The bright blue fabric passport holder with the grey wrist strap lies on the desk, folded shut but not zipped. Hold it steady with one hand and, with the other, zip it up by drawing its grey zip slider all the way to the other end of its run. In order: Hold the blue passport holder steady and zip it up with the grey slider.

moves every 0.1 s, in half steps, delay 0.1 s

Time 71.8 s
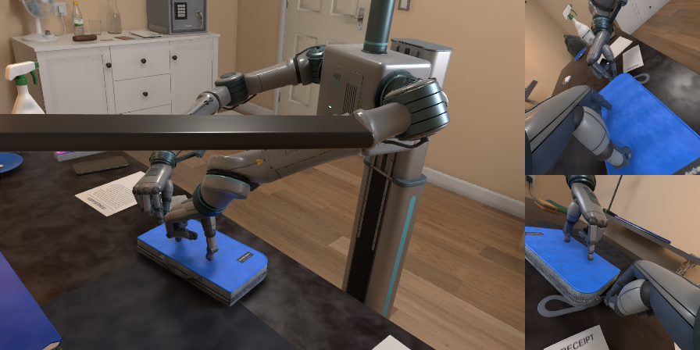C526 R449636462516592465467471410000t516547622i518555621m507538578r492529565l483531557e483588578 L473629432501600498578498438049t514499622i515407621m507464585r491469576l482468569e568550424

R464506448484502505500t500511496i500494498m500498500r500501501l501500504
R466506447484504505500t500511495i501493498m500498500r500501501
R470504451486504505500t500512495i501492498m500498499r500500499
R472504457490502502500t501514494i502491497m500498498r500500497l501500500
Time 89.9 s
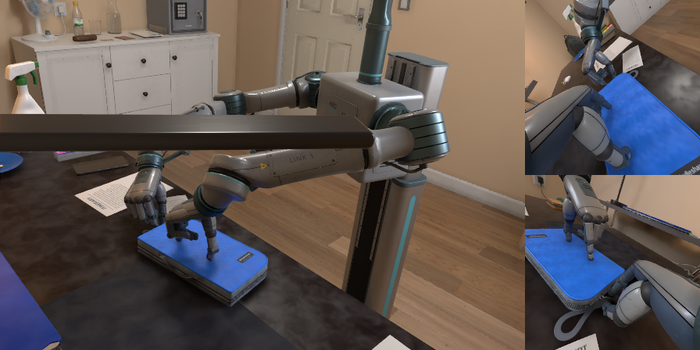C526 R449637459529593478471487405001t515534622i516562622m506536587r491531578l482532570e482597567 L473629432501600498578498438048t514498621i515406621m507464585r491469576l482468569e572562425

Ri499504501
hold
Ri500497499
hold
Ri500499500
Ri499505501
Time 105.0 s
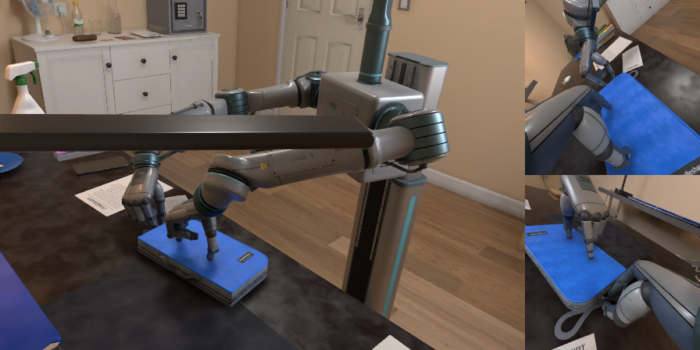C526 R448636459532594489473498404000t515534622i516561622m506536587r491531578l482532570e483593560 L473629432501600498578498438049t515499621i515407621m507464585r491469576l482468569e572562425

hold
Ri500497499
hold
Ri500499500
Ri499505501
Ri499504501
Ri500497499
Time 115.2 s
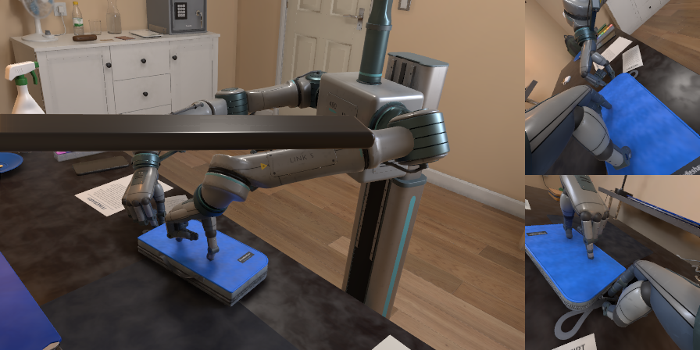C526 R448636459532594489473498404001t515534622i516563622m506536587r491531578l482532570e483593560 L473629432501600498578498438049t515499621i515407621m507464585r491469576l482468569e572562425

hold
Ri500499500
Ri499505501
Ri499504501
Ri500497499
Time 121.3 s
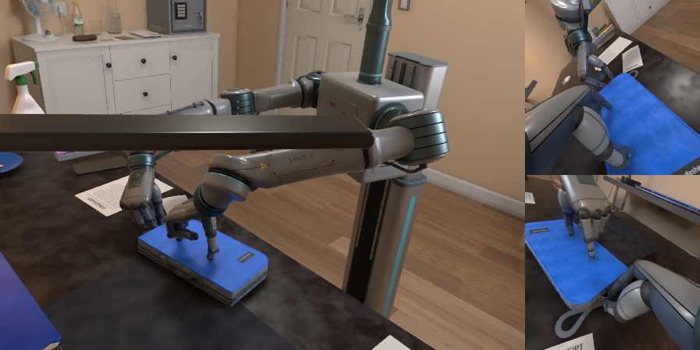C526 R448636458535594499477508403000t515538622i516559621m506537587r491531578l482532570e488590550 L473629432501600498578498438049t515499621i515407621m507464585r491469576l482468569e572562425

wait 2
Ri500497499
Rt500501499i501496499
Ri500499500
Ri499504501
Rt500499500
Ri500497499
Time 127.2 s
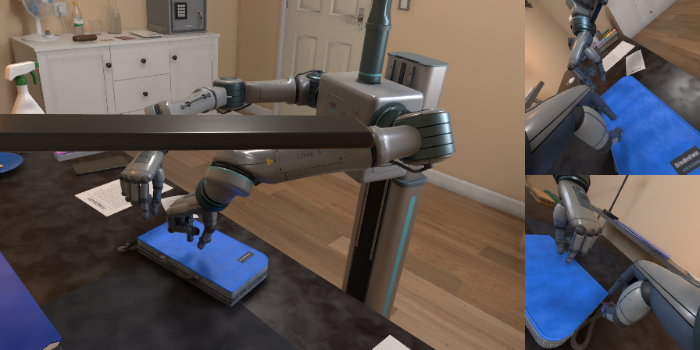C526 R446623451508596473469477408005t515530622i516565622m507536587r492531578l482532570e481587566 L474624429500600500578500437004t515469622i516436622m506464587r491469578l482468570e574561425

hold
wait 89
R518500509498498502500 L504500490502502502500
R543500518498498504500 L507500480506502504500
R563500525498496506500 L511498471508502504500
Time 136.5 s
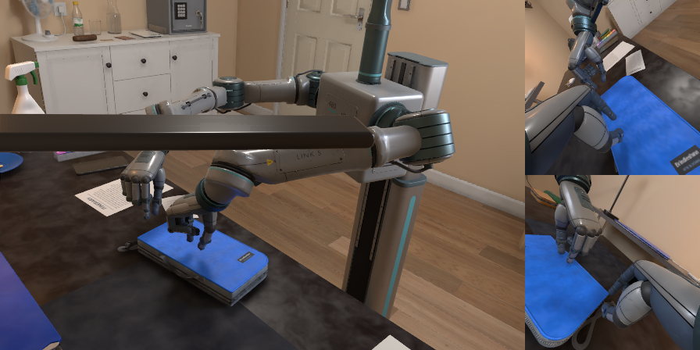C526 R447623452507596473470476408005t515530622i516565622m507536587r492531578l482532570e481586568 L475624429499600501578501437005t515469622i516436622m506464587r491469578l482468570e575561424

R577500529496494508500e491492556 L513498467508504504500
R587502522496492508500e494496548 L512500463510506506500
R595506510496492508500e497492530 L514502457512506507500
R594508494498494508500e500488506 L516502453512506507500
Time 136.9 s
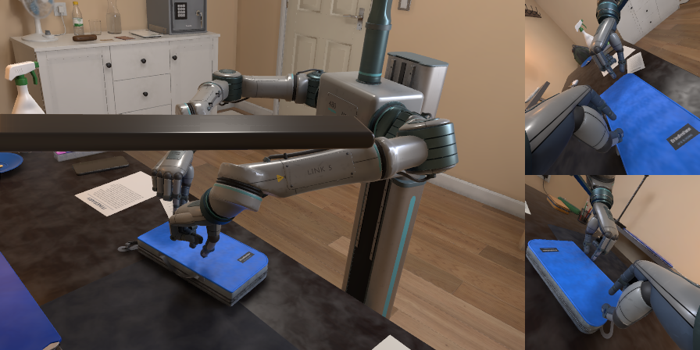C526 R463623457502596471475472407005t515530622i516565622m507536587r492531578l482532570e479584580 L477623422496600507576508435005t515469622i516436622m506464587r491469578l482468570e576565423

R595510482498494506500e499496488 L516504451512506507500
R591510472498494506500e501504474 L514506455512506507500e492526496
R589510468496494506500e502506466 L510506461510504506500
R579514470498494506500e502514464 L511510467508504504500
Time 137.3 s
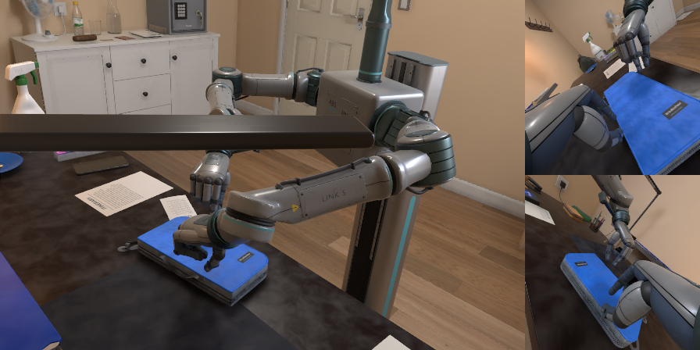C526 R483624454498595468481469407005t515530622i516565622m507536587r492531578l482532570e479583578 L480624412490598517572519433005t515469622i516436622m506464587r491469578l482468570e576570421

R569508471498496504500 L509504472508504506500
R559508477498496504500 L509506476508504504500
R543506482 L507504480506504504500
R524504491498498502500 L503502488
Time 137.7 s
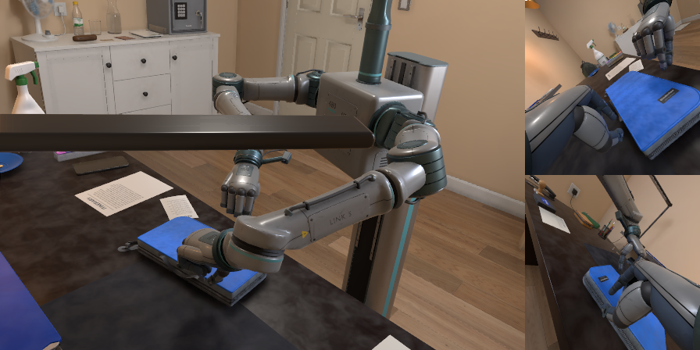C526 R499626448495594467486467407005t515530622i516565622m507536587r492531578l482532570e480585571 L482625406488596524569526432005t515469622i516436622m506464587r491469578l482468570e573575422

R508502498
hold
hold
hold
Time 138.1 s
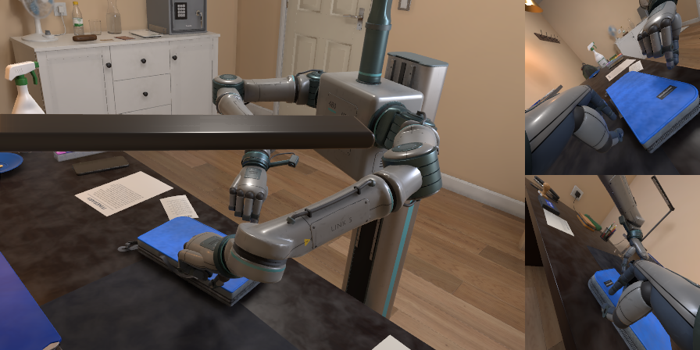C526 R502627447495594466487466407005t515530622i516565622m507536587r492531578l482532570e480586569 L483625404487596525568527432005t515469622i516436622m506464587r491469578l482468570e572576422

hold
R500498500
R502496502
R502496502
hold
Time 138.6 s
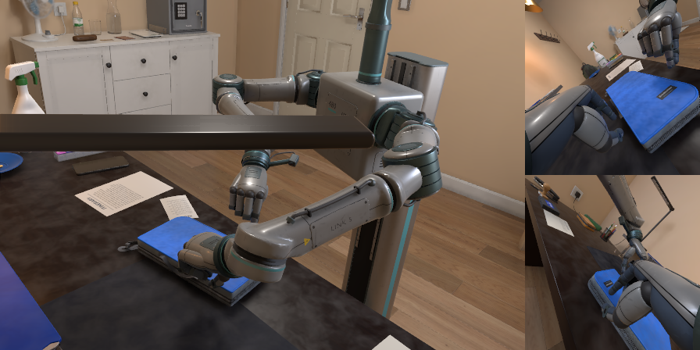C526 R502626447495594466487466407005t515530622i516565622m507536587r492531578l482532570e480586569 L483625404487596525568527432005t515469622i516436622m506464587r491469578l482468570e572576422

hold
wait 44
R498516498 L500518500
R498532496 L500534502
R498536494 L502538504
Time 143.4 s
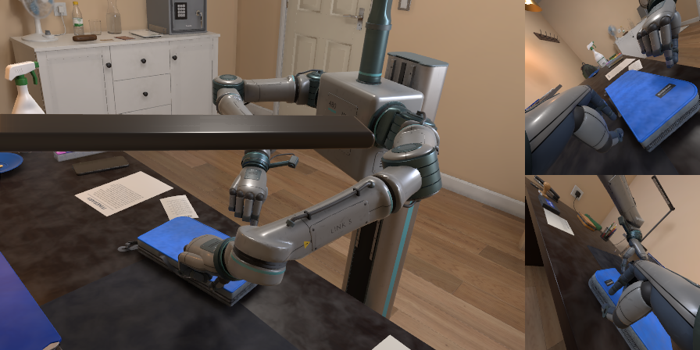C526 R502629447495594466487466407005t515530622i516565622m507536587r492531578l482532570e480586569 L483628404487596525568527432005t515469622i516436622m506464587r491469578l482468570e571576422

R496530494 L504532504
R494516494 L506520506
R494508492 L506508508
R494502490 L506502510
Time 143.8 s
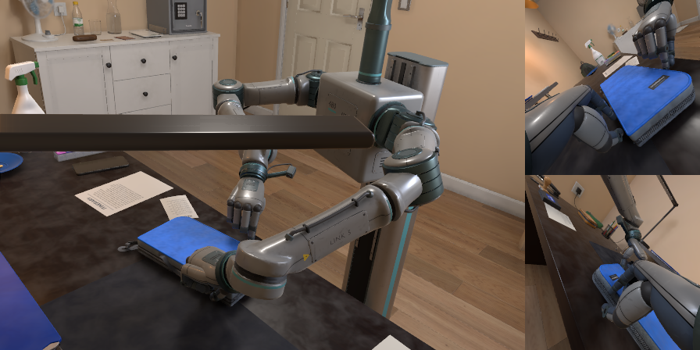C526 R501634445495594466487466407005t515530622i516565622m507536587r492531578l482532570e481589568 L484634406487596525568527432005t515469622i516436622m506464587r491469578l482468570e572578421

R494500492 L504500510
R496500496 L504500506
hold
Ri499505501
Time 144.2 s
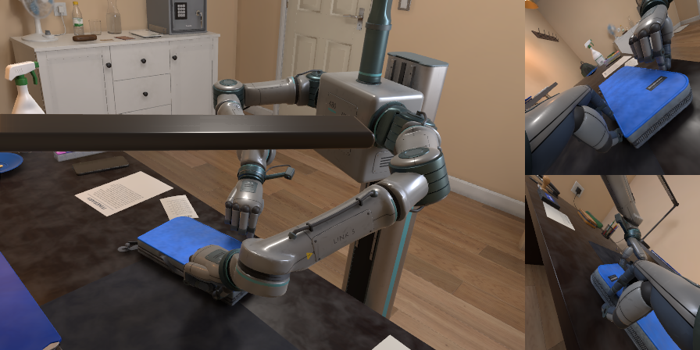C526 R500634444495594466487466407003t515530622i516560622m507536587r492531578l482532570e481589567 L485634407487596525568527432005t515469622i516436622m506464587r491469578l482468570e575578421

R498500498i499506501
Ri498507501 Li500499500
Ri498508501
Ri498510501
Li500500499
Ri498511501 Li500502500
Ri498512501 Li500503500
Ri498513501 Li501505499
Ri498513501 Li501506499
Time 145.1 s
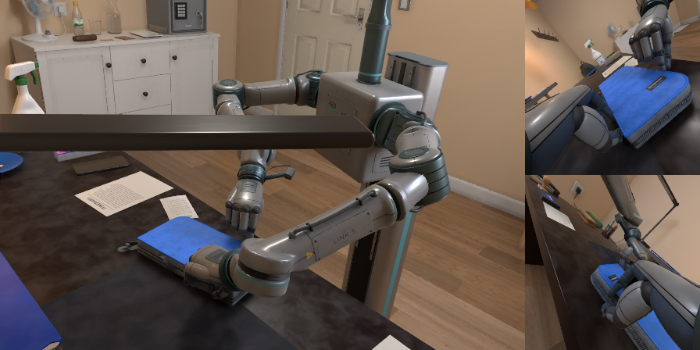C526 R500634444495594466487466407002t515531622i516560622m507536587r492531578l482532570e481589567 L485634407487596525568527432004t515469622i516437622m506463587r491469578l482468570e575578421

R494500496500502500500i498513501 L500500502502500500500i501505499
R488498497i498514500 L498500502502496500500i501504499
R480498495500504500500i498514500 L496500498500492500500
R470498493500506500500i498514500 L492500494500486498500
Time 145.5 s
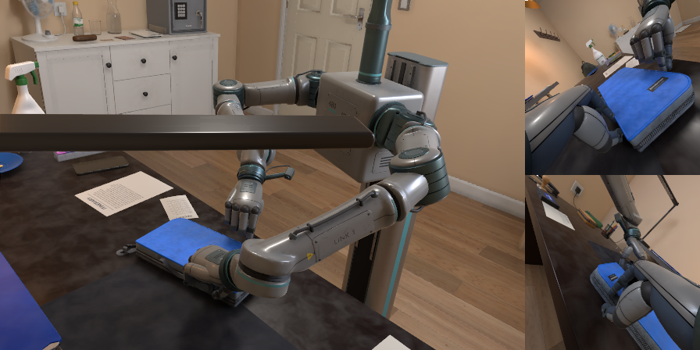C526 R500634444495594466487466407003t515531622i516561622m507536587r492531578l482532570e481589567 L484634406486596525570528434001t515469622i517443621m506463587r491469578l482468570e575578421

R462498492500508500500 L488500493500482498500
R454498492500510500500i498514501e500504500 L484500491500478500500
R448498490500510500500i498512502e502508496 L482500491500474500500
R444498491500510500500i498508502e502502494 L480500491500472500500
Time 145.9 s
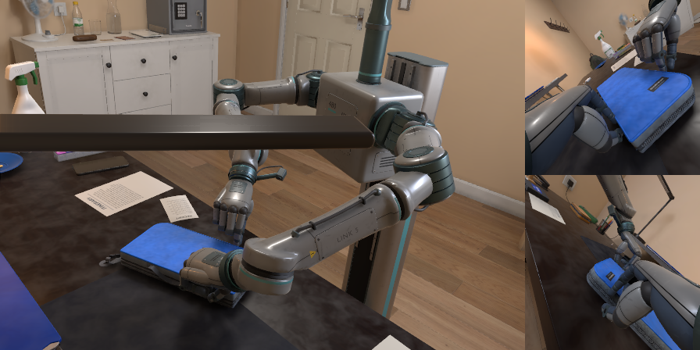C526 R492634443493594467482466408003t515531622i516561621m507536587r492531578l482532570e481589566 L482634404483596523578527444000t515469622i517445620m506463587r491469578l482468570e577577420

R443500489500512500500 L478500493500472502500
R443500489500512500500i498507501 L478500493500472502500
R441502489500512502500i498508501 L478500495500472500500
R439502489500510500500i498507501 L476500497500472500500
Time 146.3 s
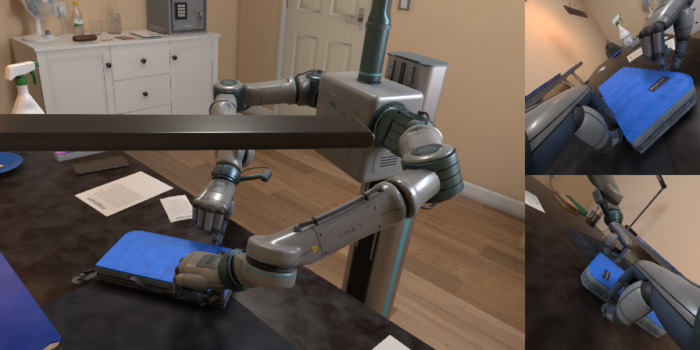C526 R481634441491594467475466409001t515531622i516558621m507536587r492531578l482532570e481589565 L477634401478596519588528462000t515469622i517445620m506463587r491469578l482468570e580575420

R439500489500510500500i498507502 L474498497498472500500
R439500487498512500500i499506502 L472500497498472500500
R439500487498512500500e505504482 L470500499500472500500
R441502487500510500500e507504478 L470500501500472500500
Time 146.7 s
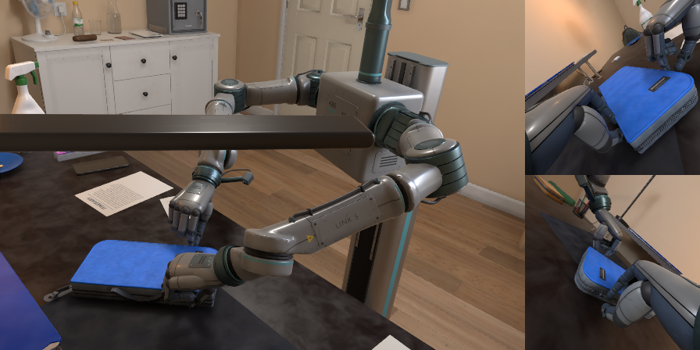C526 R468634439489594468468466412000t515531622i517555620m507536587r492531578l482532570e482588563 L472634399475596514594527481000t515469622i517445620m506463587r491469578l482468570e581573420

R443500487500510502500e509506478 L470500501500474500500
R451500486500508502500 L474500503500478500500
R465500490500506500500i499507502 L478500503500484500500
R476500491 L484500505500488502500
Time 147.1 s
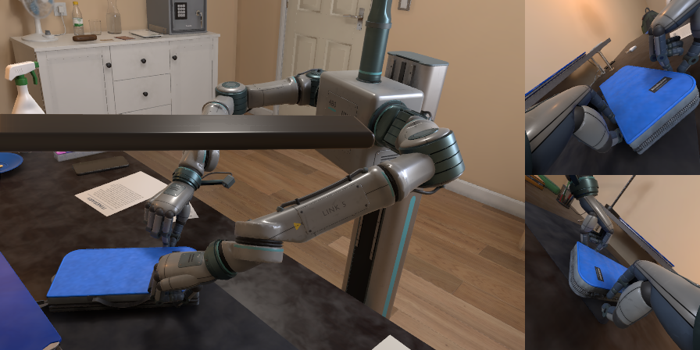C526 R456634437486594469462466414000t515531622i517554620m507536587r492531578l482532570e484589558 L466634398473596509596527500000t515469622i517445620m506463587r491469578l482468570e578568421

R484500493498502500500 L488500505
L494500504498498500500
hold
R502500496 L498500506500500500500
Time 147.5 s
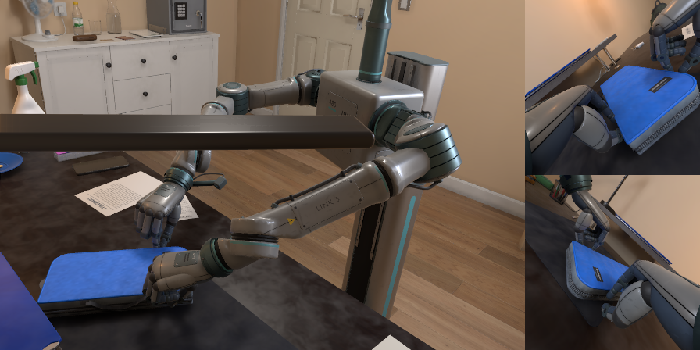C526 R452634436485594469460466415000t515531622i517553620m507536587r492531578l482532570e484589557 L464634398472596507596528506000t515469622i517445620m506463587r491469578l482468570e577567422

Ri498508502
hold
Ri498509502
hold
Ri498510502
Li500501500
hold
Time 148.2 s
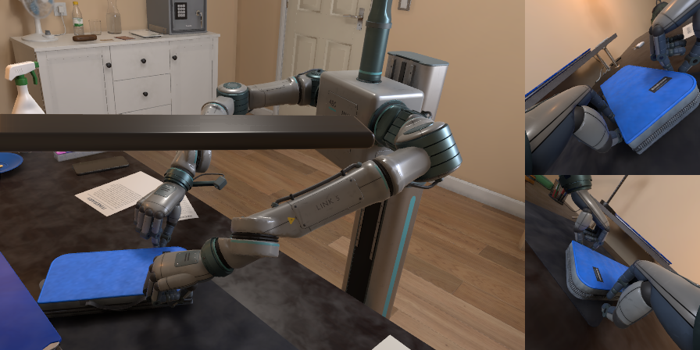C526 R452634436485594469460466415000t515531622i517553619m507536587r492531578l482532570e485589557 L464634398472596507596528506000t515469622i517444620m506463587r491469578l482468570e577566422

hold
hold
Ri498509502
Ri498508502 Li500499500
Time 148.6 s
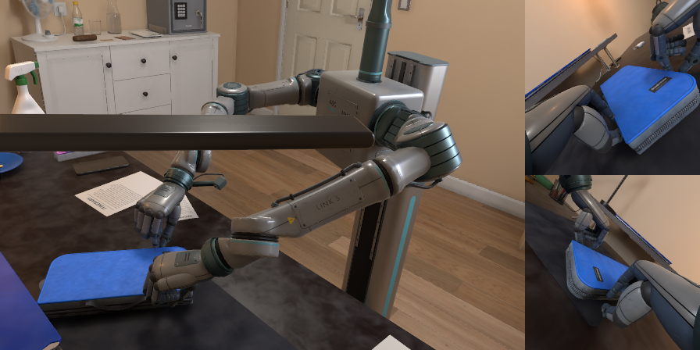C526 R452634436485594469460466415000t515531622i517554619m507536587r492531578l482532570e484589557 L464634398472596507596528506000t515469622i517445620m506463587r491469578l482468570e577566422

hold
hold
Ri499507502
hold
Ri499506502
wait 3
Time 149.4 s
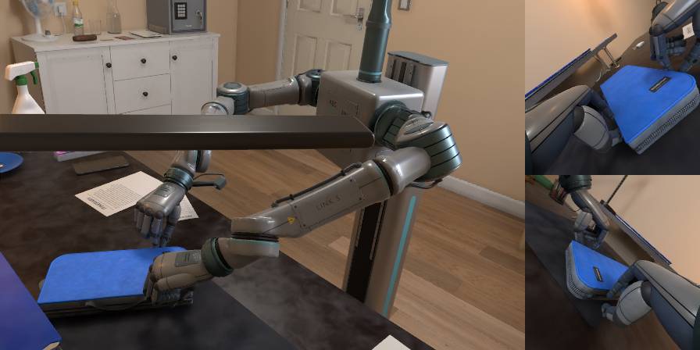C526 R452634436485594469460466415000t515531622i517554620m507536587r492531578l482532570e485589557 L464634398472596507596528506000t515469622i517444620m506463587r491469578l482468570e577566422

Li500501500
hold
hold
Ri499507502
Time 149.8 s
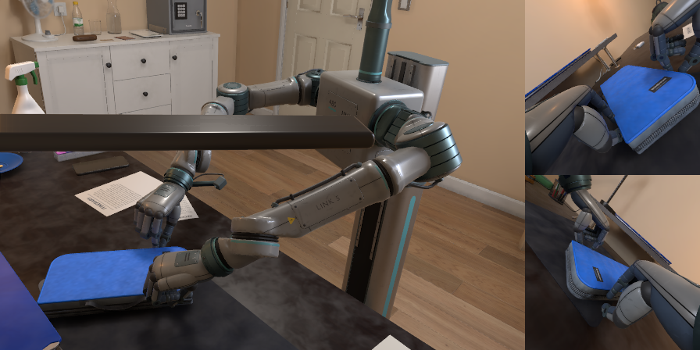C526 R452634436485594469460466415000t515531622i517553620m507536587r492531578l482532570e485589557 L464634398472596507596528506000t515469622i517444621m506463587r491469578l482468570e577566422

Li500500499
Ri499508502 Li500499500
hold
hold
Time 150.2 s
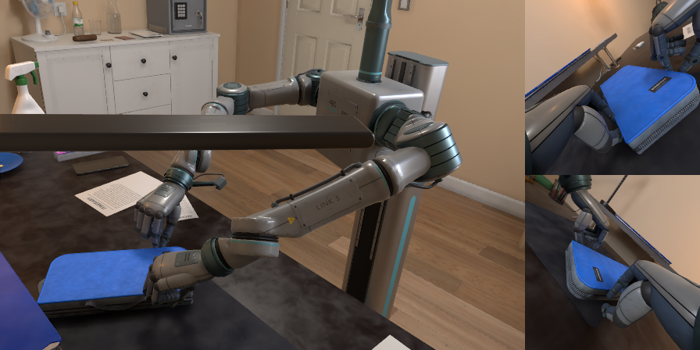C526 R452634436485594469460466415000t515531622i517553620m507536587r492531578l482532570e485589557 L464634398472596507596528506000t515469622i517444620m506463587r491469578l482468570e577566422

Li500501500
Ri498509502
hold
hold
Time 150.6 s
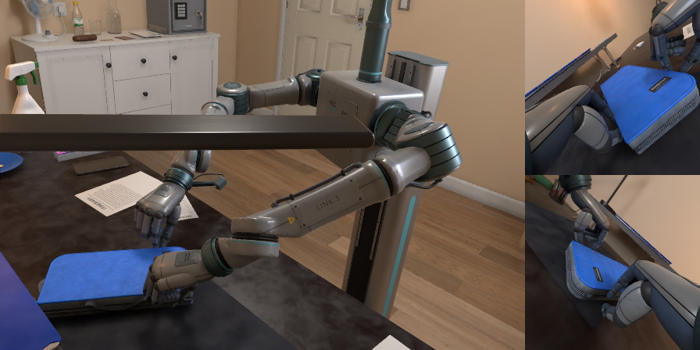C526 R452634436485594469460466415000t515531622i517554620m507536587r492531578l482532570e485589557 L464634398472596507596528506000t515469622i517444620m506463587r491469578l482468570e577566422

hold
hold
hold
Li500499500
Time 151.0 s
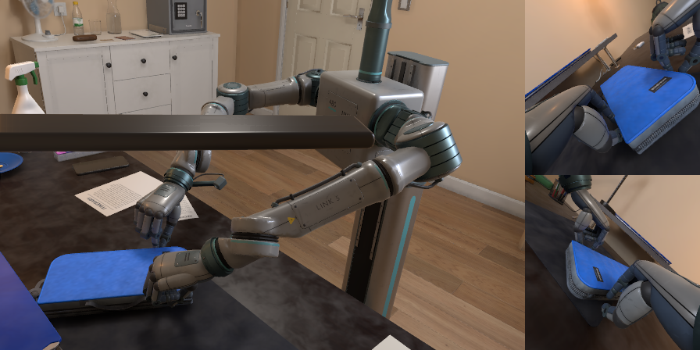C526 R452634436485594469460466415000t515531622i517554620m507536587r492531578l482532570e484589557 L464634398472596507596528506000t515469622i517444620m506463587r491469578l482468570e577566422

hold
hold
hold
Li500501500
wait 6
Li500499500
hold
hold
hold
hold
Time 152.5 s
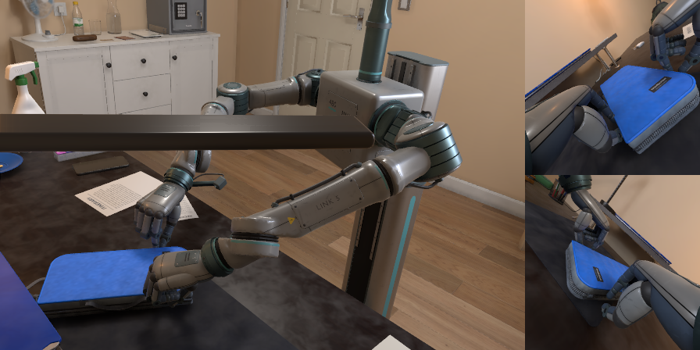C526 R452634436485594469460466415000t515531622i517554620m507536587r492531578l482532570e484589557 L464634398472596507596528506000t515469622i517444620m506463587r491469578l482468570e577566422

Li500501500
hold
Ri498509502
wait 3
R499496514t500493500i498515503 L500496492t500505500i500494501
R497490530t500481501i498532503 L501490482t500517500i499479503
R495474530t500480501i499531501 L503476484t500521500i499473502
R501458524t500487500i500516500 L508460492t500515500i499479501
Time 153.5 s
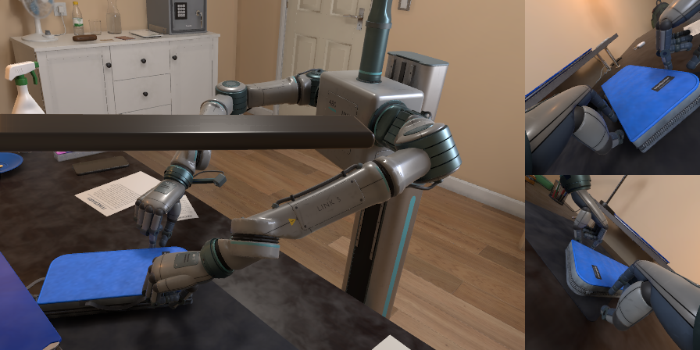C526 R452633439485594469460465415015t515523622i515571623m507536587r492531578l482532570e483588560 L464633396472596507596528506011t515475622i516436622m506463587r491469578l482468570e577567422

R507442528e489474533 L516444497
R512434540i500498500 L526434503
R519436557 L543436512
R527446567 L557444517
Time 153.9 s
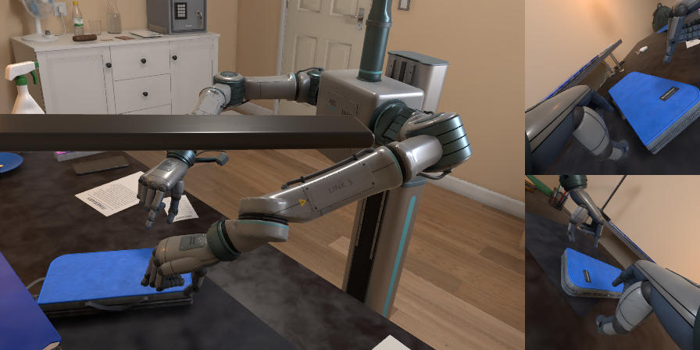C526 R453622446485594469460465415036t515510622i515586623m507536587r492531578l482532570e481582568 L468622395472596507596528506035t515490622i515416623m506463587r491469578l482468570e581561422

R529456567e493482566 L559452519
R527464561502500500500 L553462520
R522474551 L545472516
R516480537 L535480512
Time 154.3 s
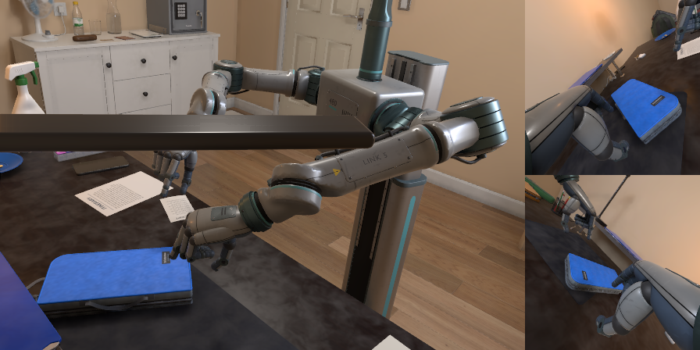C526 R458611460485594469460465415036t515510622i515585623m507536587r492531578l482532570e479577583 L480611400471596507596528506036t515490622i515415623m506463587r491469578l482468570e596554423

R509488522 L518488505
L506496502
L500502500
hold
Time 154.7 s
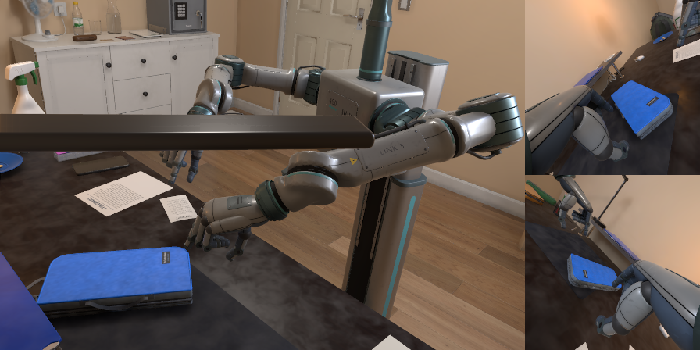C526 R461608465485594469460465415036t515510622i515585623m507536587r492531578l482532570e479575588 L484608401472596507596528506036t515490622i515415623m506463587r491469578l482468570e601552424

hold
hold
hold
hold
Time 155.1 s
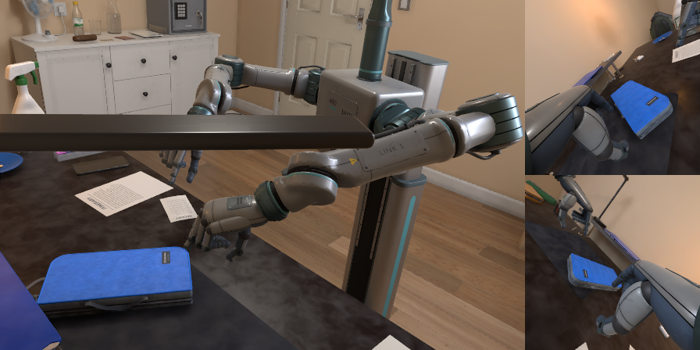C526 R460608465485594469460466415036t515510622i515585623m507536587r492531578l482532570e479575588 L484608401472596507596528506036t515490622i515415623m506463587r491469578l482468570e601552424

hold
hold
hold
hold
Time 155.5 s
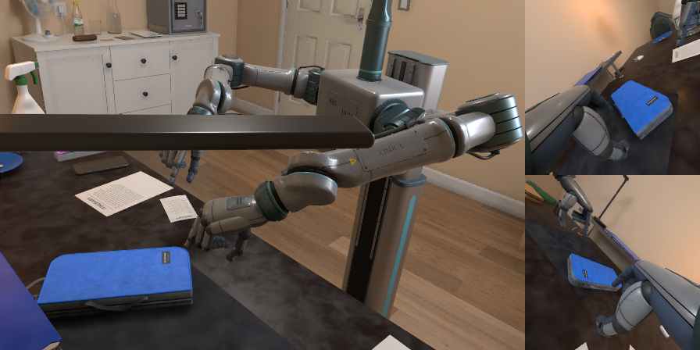C526 R460608465485594469460466415036t515510622i515585623m507536587r492531578l482532570e479575588 L484608401472596507596528506036t515490622i515415623m506463587r491469578l482468570e601552424

done
